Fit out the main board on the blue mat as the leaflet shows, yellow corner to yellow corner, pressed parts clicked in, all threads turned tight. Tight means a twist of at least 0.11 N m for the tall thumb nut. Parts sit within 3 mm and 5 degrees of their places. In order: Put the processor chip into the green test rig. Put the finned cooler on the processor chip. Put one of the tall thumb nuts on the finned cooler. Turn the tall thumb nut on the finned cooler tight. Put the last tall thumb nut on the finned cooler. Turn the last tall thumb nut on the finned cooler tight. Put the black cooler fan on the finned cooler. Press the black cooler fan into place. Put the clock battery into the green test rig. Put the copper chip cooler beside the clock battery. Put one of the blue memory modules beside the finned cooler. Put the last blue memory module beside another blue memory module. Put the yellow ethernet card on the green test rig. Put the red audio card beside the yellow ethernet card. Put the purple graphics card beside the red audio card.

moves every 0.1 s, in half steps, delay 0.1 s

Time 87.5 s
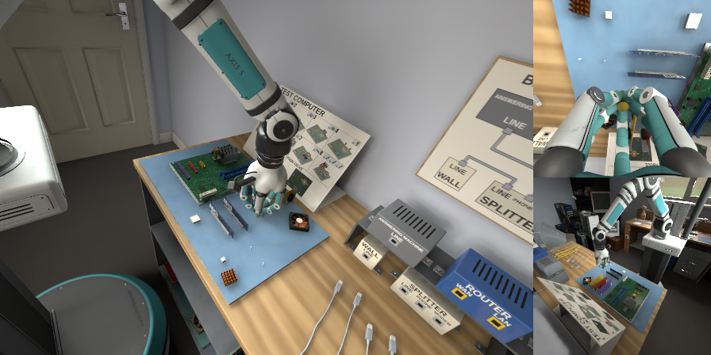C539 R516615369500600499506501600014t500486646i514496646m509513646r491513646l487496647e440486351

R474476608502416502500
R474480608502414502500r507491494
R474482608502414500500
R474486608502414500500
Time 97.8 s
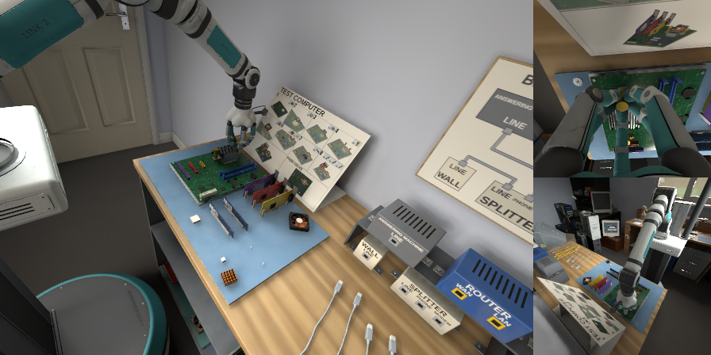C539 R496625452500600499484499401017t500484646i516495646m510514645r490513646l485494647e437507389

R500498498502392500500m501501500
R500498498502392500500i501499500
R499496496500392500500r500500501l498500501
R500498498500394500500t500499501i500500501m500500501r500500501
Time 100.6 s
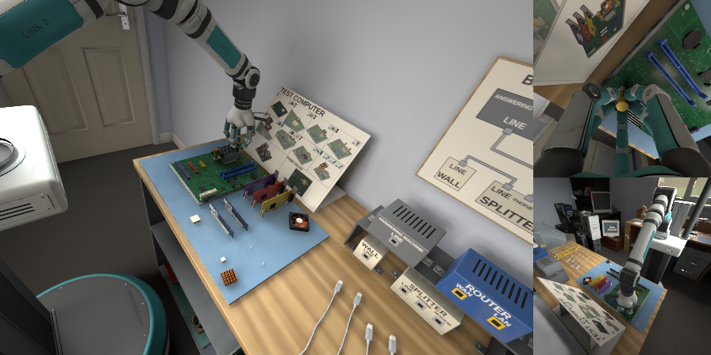C539 R496625452500600500418500443023t500480647i518495646m511516646r489516646l482494647e437507389

hold
hold
R499498496502502500500t500502500i499500500m499499500r501499500l502501500
R499498496502506500500t500505500i496501500m497496500r502496500l505502500
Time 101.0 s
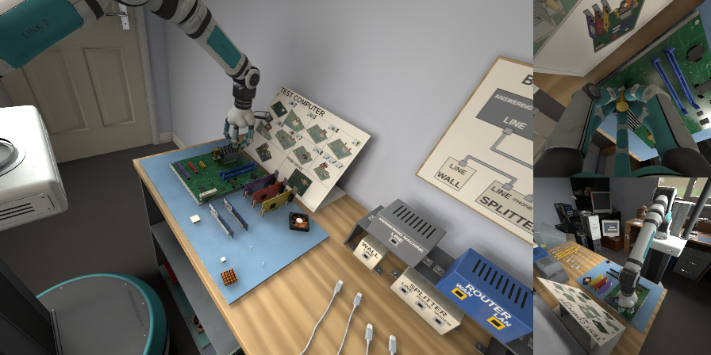C539 R496625452500600500420500440023t500481647i518495646m511516646r489516646l482494647e437507389

R499498496502510500500
R500498498500520500500t500505500i496501500m497496500r502496500l505502499
R500498498500554500500t500500499i500499500m497496500r503496500l501500499
R500498498500588500500t500503498i497501498m498497498r502497498l505501497
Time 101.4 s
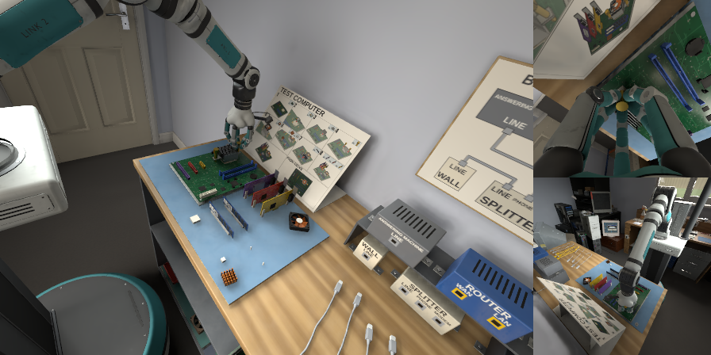C539 R496625452500600500410500457016t500484647i516495647m509513647r491513647l485496647e437506389

R500498498500604500500t500508496i489504494m493491494r506491494l512503494
R502498498500608500500t500514493i483507489m489486488r510486489l519505489
R502498498500608500500t500515492i481507488m488484487r511485488l520505488
R499498496500608500500
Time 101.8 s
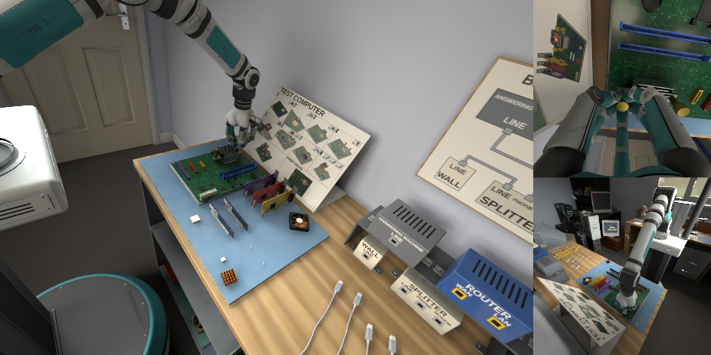C539 R496625452500600500406500533013t500486646i514496646m509512646r492512646l487496646e437507389

R499496496500608500500t500513492
R499496496500610500500m488485488
R500496498500610500500
R500496498500608500500
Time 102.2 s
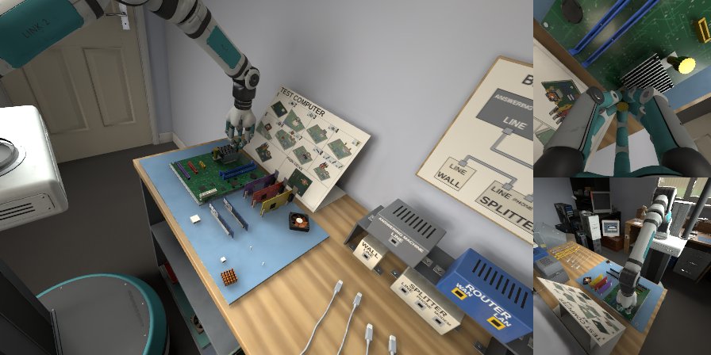C539 R496625452500600500458500591013t500486646i514496646m509512646r492512646l487496646e437507389

R500496498500608500500
R500496498500608500500
R500496498500608500500
R500496498500608500500
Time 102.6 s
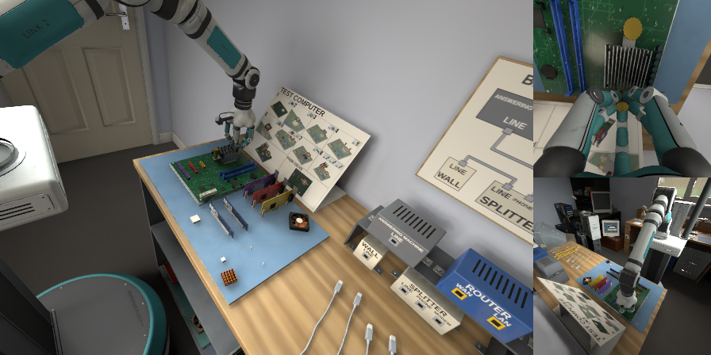C539 R496625452500600499536501593013t500486646i514496646m509511646r492511646l487496646e437507389

R500496498500608500500
R500496498502608500500
R500496498502610500500
R500496498500610500500
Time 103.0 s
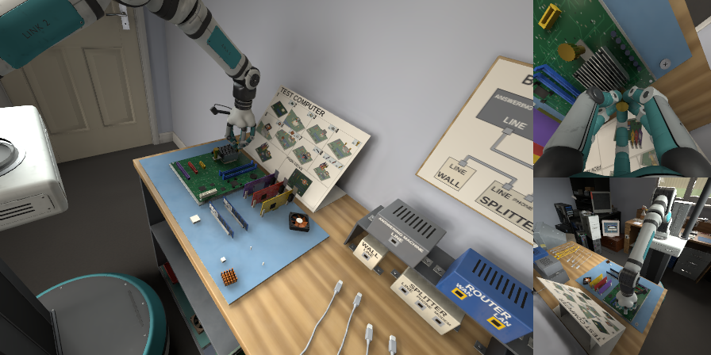C539 R496625452500600500595500530013t500486646i514496646m509511646r492511646l487496646e437507389

R500496498500608500500i482505489m487485487l519504488
R500496498500608500500
R500496498500608500500
R500496498500608500500
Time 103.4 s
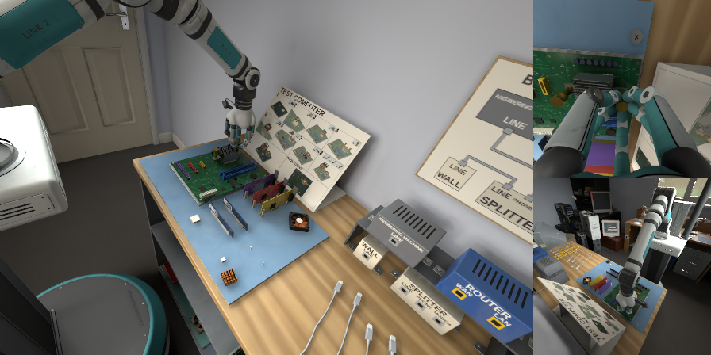C539 R496625452499600499588501453012t500486646i514496646m509512646r492511646l487496646e438507389

R500496498500608498500
R500496498500608498500
R500496498500608500500
R500496498502610500500
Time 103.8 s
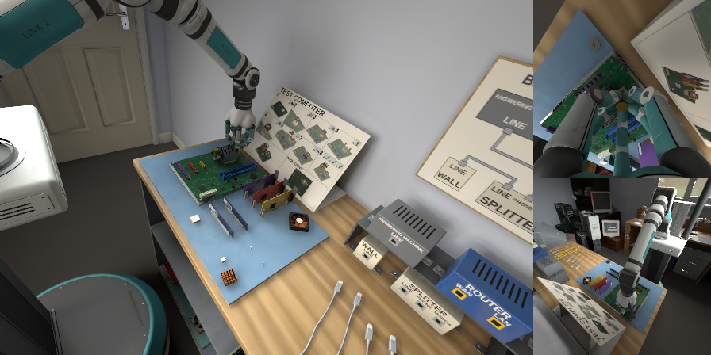C539 R496625452499600500537500407012t500486646i514496646m509512646r492511646l487496646e438507389

R500496498502610500500
R500496498500608500500
R500496498500608500500
R500496498500580500500
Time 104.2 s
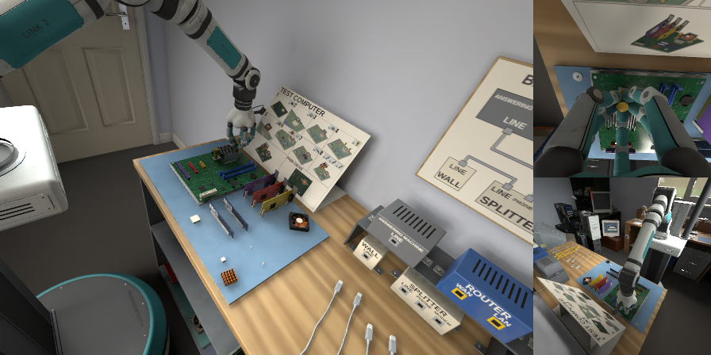C539 R496625452499600501459500409012t500486646i514496646m509512646r492511646l487496646e438507389

R500496498500538500500
hold
hold
hold
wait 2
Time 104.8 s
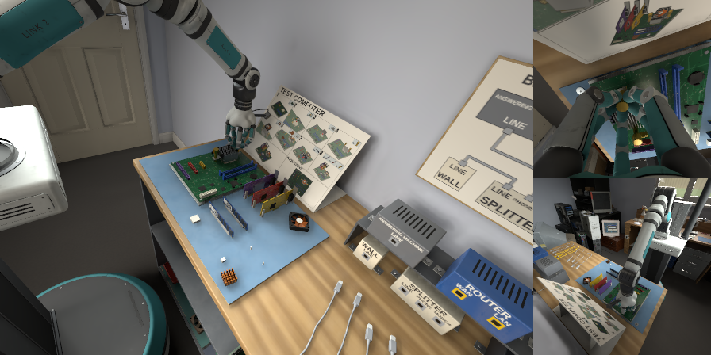C539 R496625452499600501444500417013t500486646i514496646m509512646r492511646l487496646e437507389

R500494498
Rl519503488
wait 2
R500494498500498500500t500509495i487504493m490489492r508489493l514502493
R500494498500494500500t500503499i496501498m497497498r502497498l504501498
R500494498500486500500t500499500i501500500m500501500r500501500l499500500
R500494498500472500500
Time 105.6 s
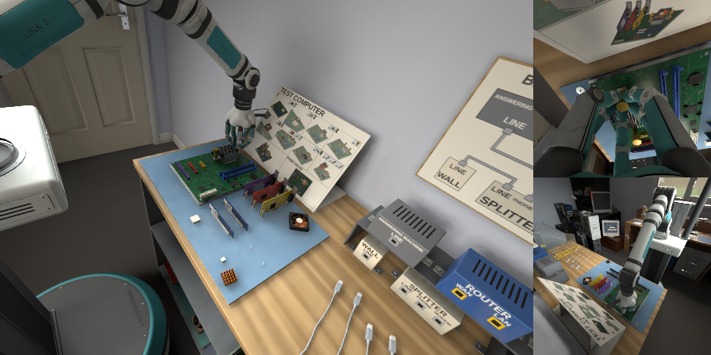C539 R496625452499600500447500415014t500485647i515496646m509513647r491512646l486496647e437507389

R500496498500440500500t500499499m501500499r500500499
R500498498500410500500i500499499m501500499r500500499l499500499
R499498496500396500500t500498500i502499499m502501499r499501499l498499499
R499498496500394500500t500498500i502498499r499502499
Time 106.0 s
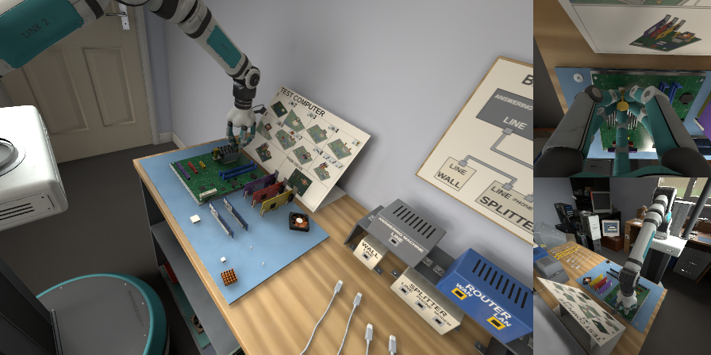C539 R496625452500600500504500400018t500484646i516495646m510514646r490513646l485495646e437507389

R499498496500392500500
R500498498500392500500i500500501r500501500l498500500
R500498498500392502500t500499500i500500501r500501501
R500498498500392502500i500500501l498499500
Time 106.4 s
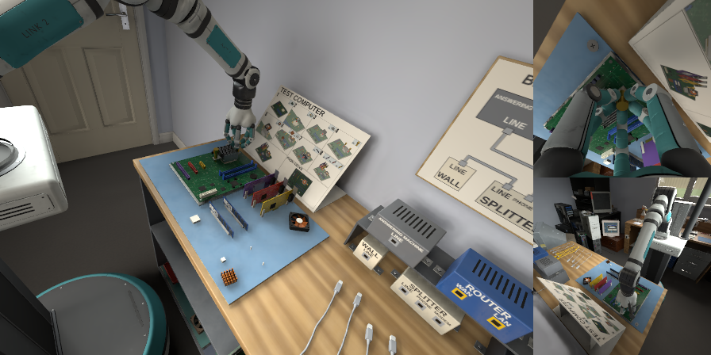C539 R496625452500600499567500426021t500482646i518494646m511515646r489515645l483495646e437507389

R499500496500394500500t500499501l499499501
R499498496502394500500m500501501r499500501
R500498498500392500500
R502498498500392500500
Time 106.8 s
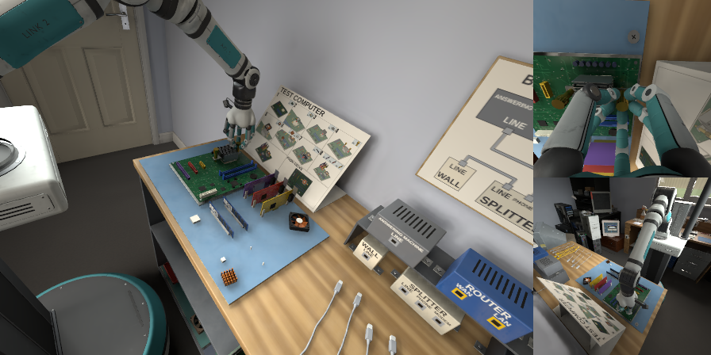C539 R496625452500600500600500495022t500481647i518494646m511516646r489516647l481494647e437507389

R500498498500392500500
R499498496500392500500
R499498496500392500500
R500498498500392500500
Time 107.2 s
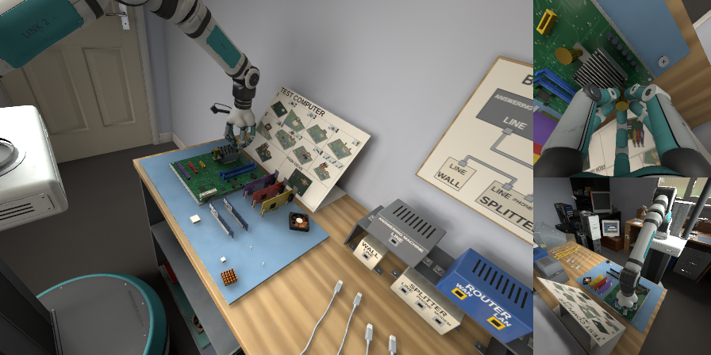C539 R496625452500600499573500568023t500481647i518494646m511516647r488516647l481494647e437507389

R500496498500394500500
R500496498500394500500
R500498498500392500500
R500498498500392500500
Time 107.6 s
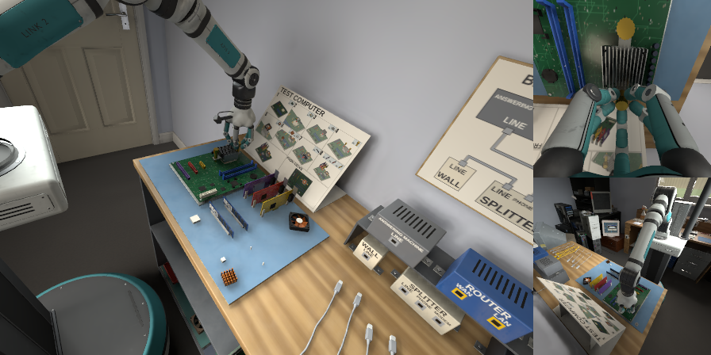C539 R496625452501600500503500600023t500481647i518494646m511516647r488516647l481494647e437506389

R500498498500392500500
R499498496500392500500
R499498496500392500500
R500498498500394500500
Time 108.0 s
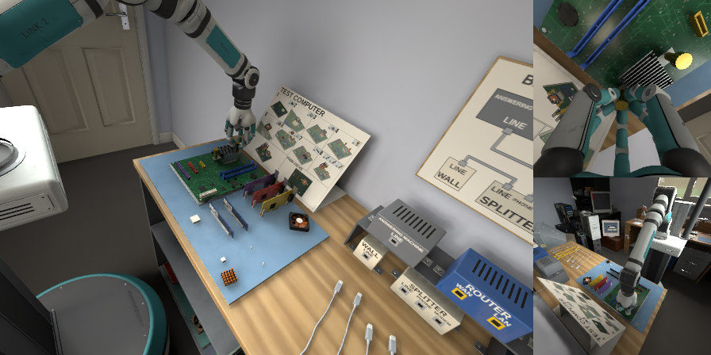C539 R496625452500600500424500565023t500481647i518494646m511516647r488516647l481494647e437506389

R500496498500394500500
R500498498500392500500
R500498498500392500500
R500498498500392500500
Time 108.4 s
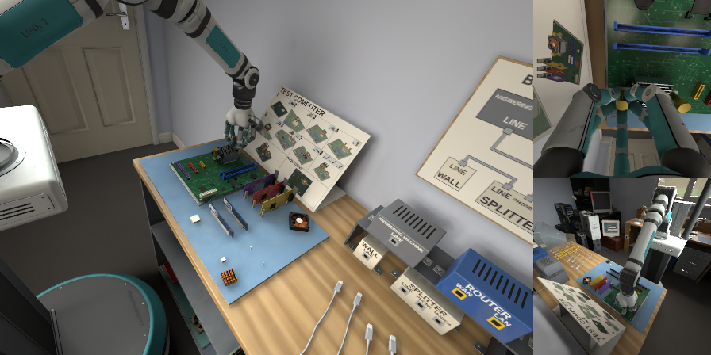C539 R496625452500600500400500501023t500481647i518494646m511516647r488516647l481494647e437506389

R499498496502394500500
R499498496502420500500
R501498496500462500500
R502496498
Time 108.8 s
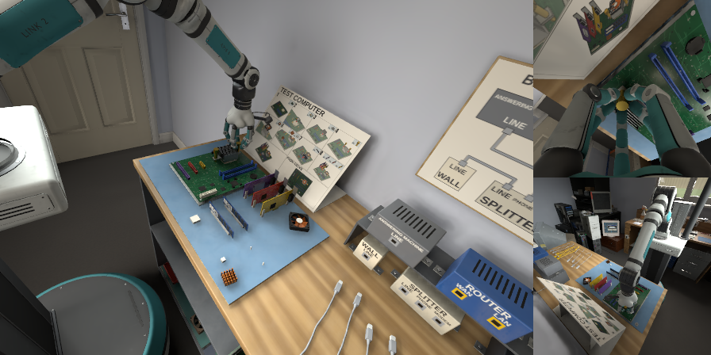C539 R496625452500600501420501440023t500481647i518494646m511516647r488516647l481494647e437506389

hold
Rt500501500m500499500r501499500l501500500
R500500498t500504500i497501501m498496500r503496500l504502500
R500500498500504500500t500506500i496501501m497495500r504495500l505502500
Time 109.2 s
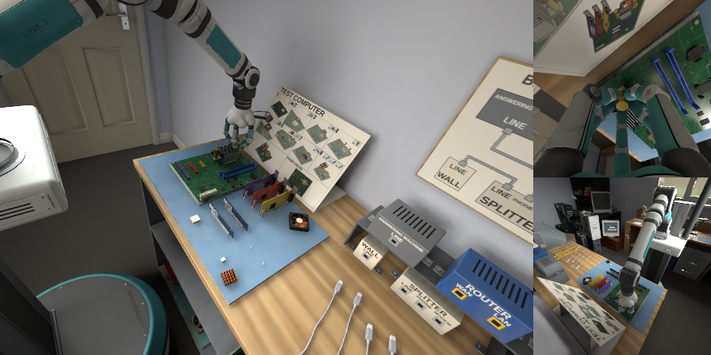C539 R496625452500600500420500440021t500482647i518494647m511515647r489515647l482494647e437506389

R498500498500508500500t500506500i495501500m496495500l506502500
R498500498500514500500t500506499i494502499m496495499r502499499l506502499
R500500498500540500500t500502499i497501499m498498499r502497499l502501499
R499500496500576500500t500507496i490504494m493491494r507490494l509503494
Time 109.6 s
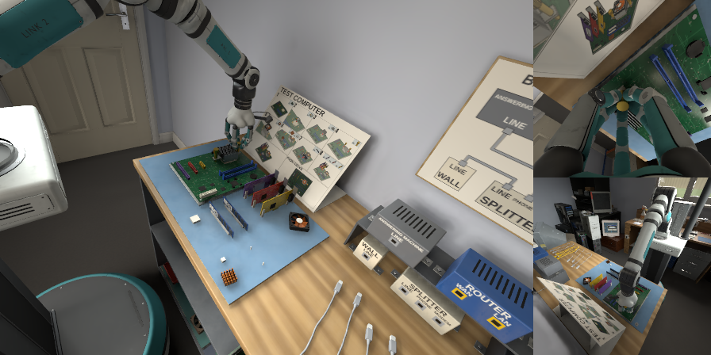C539 R496625452500600500409500459015t500485648i515495648m510513648r491513648l486496648e437507389

R499500496500600500500t500512493i483506489m488485489r511484489l516504490
R499500496500608500500t500516491i479508486m486482486r513481486l520506487
R500498498502608500500t500515491i480508487
R500498498502608500500
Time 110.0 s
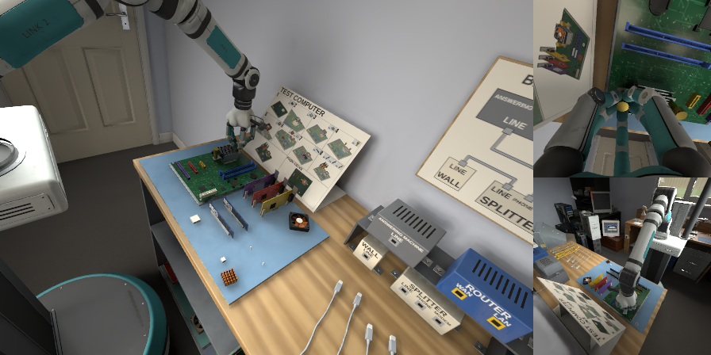C539 R496625452500600500403500526012t500486647i514495647m509512647r492512647l487496647e437507389

R498498498500608500500
R498498498500608500500
R498498498500608500500
R498498498500610500500
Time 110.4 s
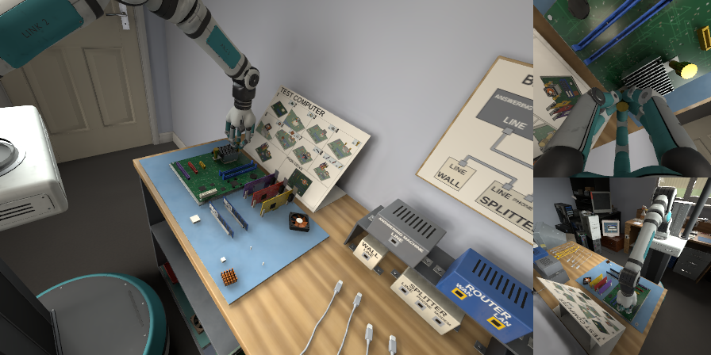C539 R496625452501600500451500587012t500486647i514495647m509512647r492512647l487496647e437507389

R498498498500610500500
R498498498500608500500
R500498498502608500500
R500498498502608500500
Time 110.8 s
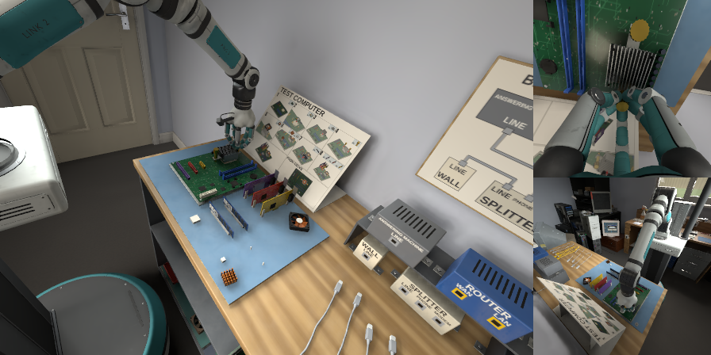C539 R496625452501600500529500596012t500486647i514495647m509512647r492512647l487496647e437507389

R500498498500608500500
R500498500500608500500
R498498500500608500500
R500498500502608500500
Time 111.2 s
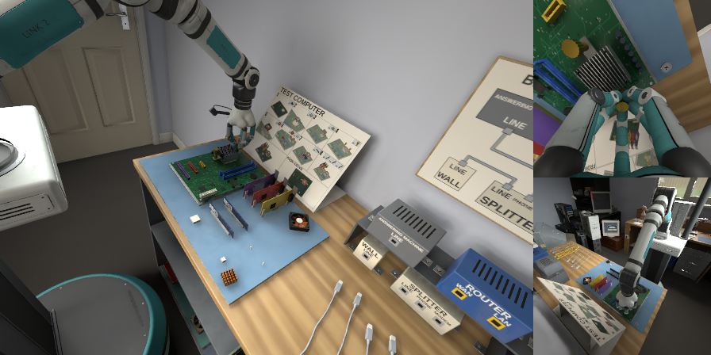C539 R496625452500600499589500546012t500486647i514495647m509512647r491512647l487496647e437507390

R500498498502608500500
R500498498500608500500
R500498500500608500500
R500496498500608500500
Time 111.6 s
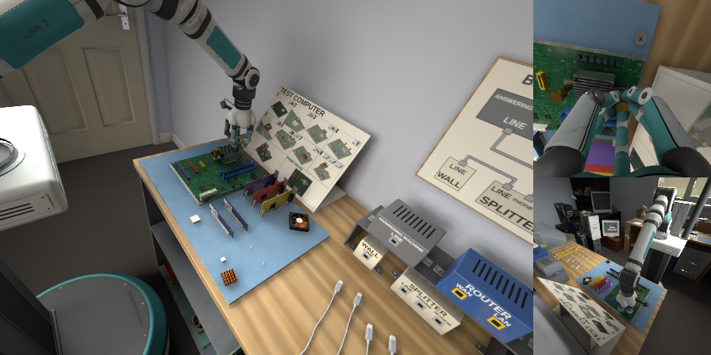C539 R496625452500600499595500469012t500486647i513495647m509512647r491512647l487496647e437507390

R500496498502610500500i482508488m488483487r511482487
R500498498502610500500
R500496498500608500500
R500496498500608500500
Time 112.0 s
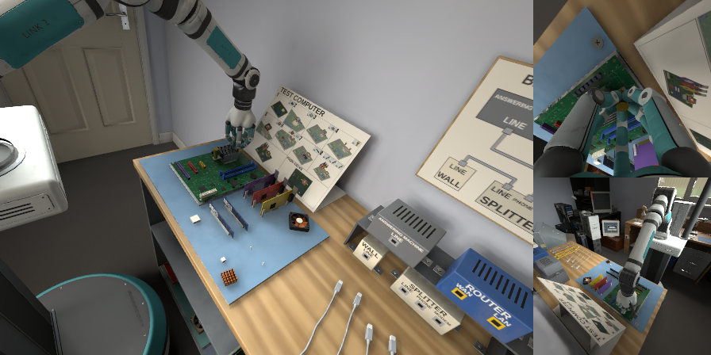C539 R496625452499600500544500410012t500486647i514495647m509512647r491512647l487496647e437507389

R500498498500608500500
R500496498500608500500
R500496498500608500500
R500496498500596500500
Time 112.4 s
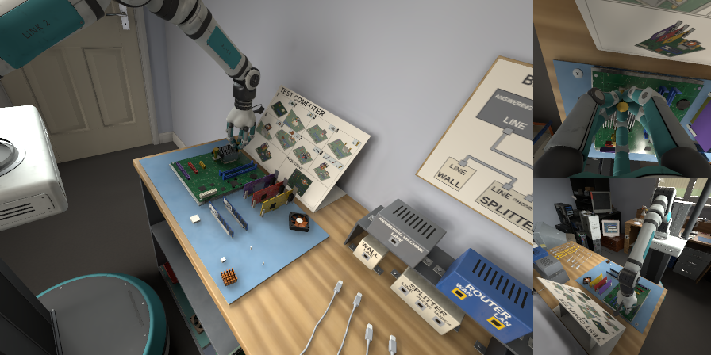C539 R496625452499600500467500406012t500486647i514495647m509512647r491512647l487496647e438507389

R500496498500556500500
hold
hold
Rt500513492i483508489m489484488r510483488l517506489
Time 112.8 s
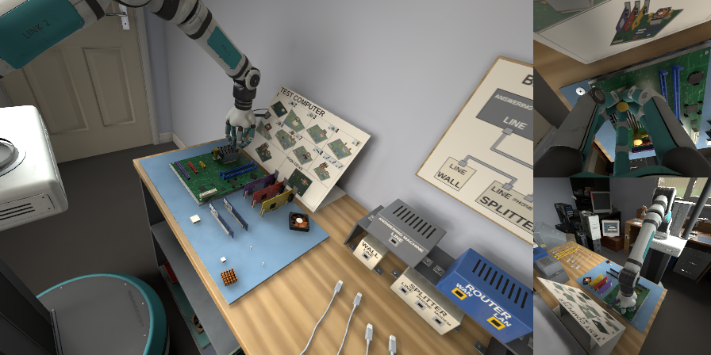C539 R496625452499600500445500417012t500486647i514495647m509512647r491512647l487496647e438507389

R500496498502494500500t500506497i492504496m495492495r505492495l508503496
R500496498502484500500t500499500i500499500m500500501r500500501l500500501
R500498498500472500500m501500500r500501500l499500500
R500498498500442500500t500499500i501499500m501500500
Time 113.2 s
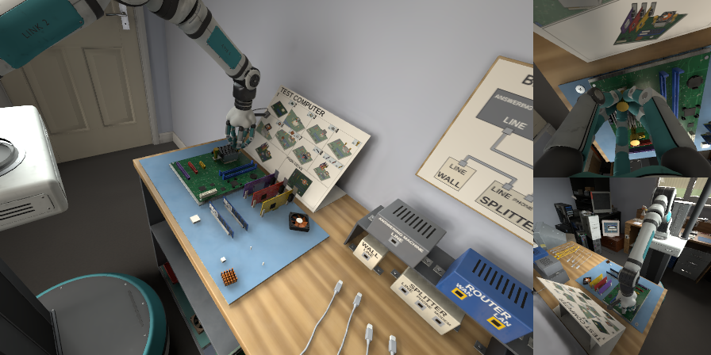C539 R496625452499600500454500411016t500485647i515495648m510514648r490513648l486495648e438507389

R499500496500410500500m500500499r500500499l499500499
R499498496500396500500t500498500i502500499m501501499r499501499l498500499
R500498498500392500500t500495499i504499499m503503498r497504499l496499499
R500498498500392500500m503503499
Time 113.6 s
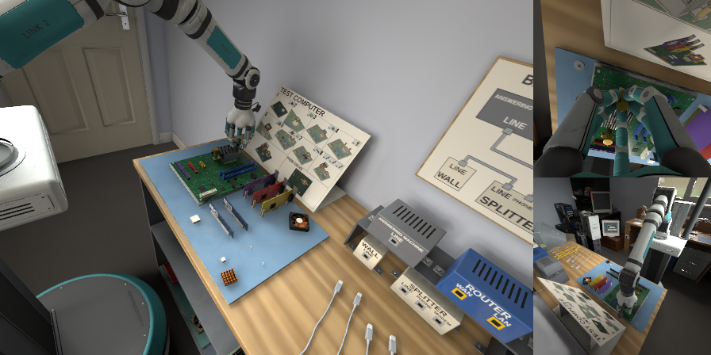C539 R496625452500600500524500403019t500483647i517494647m510515647r489514647l484495646e437507389

R499498496500392500500t500497500i502499500m502502500
R499498496500392500500r500501500
R500498498502392500500t500501500m499500500
R500498498500394502500m499499500r501499500
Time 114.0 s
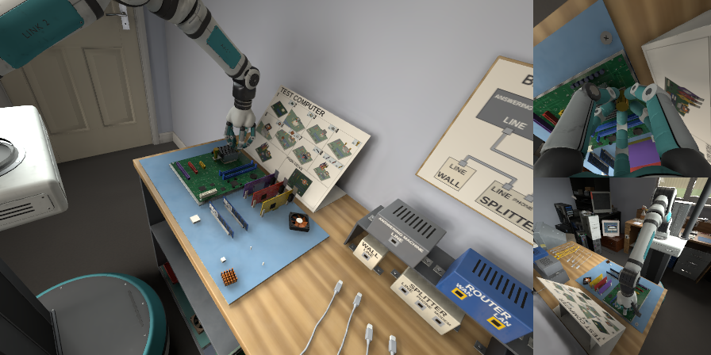C539 R496625452500600500586500449025t500480647i519493647m512517647r488517647l481494646e437507389

R500498498500394500500i500501500
R500498498500392500500
R499498496500392500500
R499498496500392500500
